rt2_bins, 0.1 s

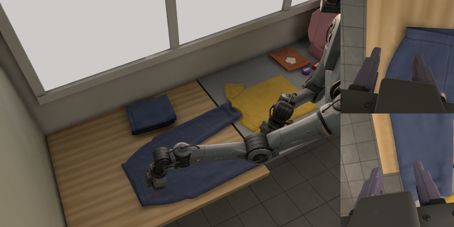R 294 163 154, 27 25 -93, 68 -73 0, 50. L 707 504 153, 25 19 -95, 61 -80 0, 50. Base. Camera 327 1101 1355, 27 -63 -73, -95 -30 -9

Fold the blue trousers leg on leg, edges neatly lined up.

0 128 128 121 128 128 128 120 128 128 121 128 128 128 119 128 128 128
